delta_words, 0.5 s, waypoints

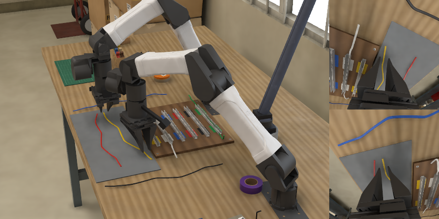R -222 833 1618, 1 100 1, 96 -1 29, 20. L -75 835 1366, 0 100 -1, -87 0 -50, 20. Camera 862, -1 46 89, 100 2 0

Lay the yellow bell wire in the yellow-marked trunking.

R down 16 L right 1 down 15 away 2 tipaway 0 close 7
